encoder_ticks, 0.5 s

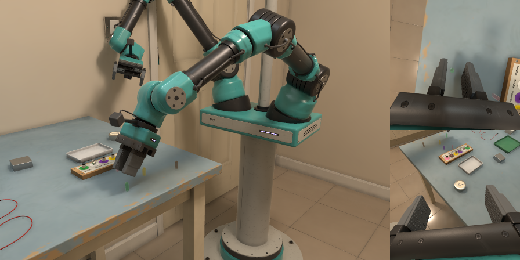R joints 24 16 120 83 43 22, 512 -306 193, 68 61 -40, 73 -63 26, 94. L joints -4 63 58 145 -29 21, 873 97 61, 57 -4 -82, -7 -100 0, 27. Camera 1330 678 399, -74 -59 -32, -63 78 0
2321,2232,3419,2992,2536,2303,94,2004,2760,2710,3693,1719,2283,27

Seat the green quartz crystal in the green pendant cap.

2320,2232,3418,2992,2536,2303,94,2010,2773,2708,3684,1730,2289,19
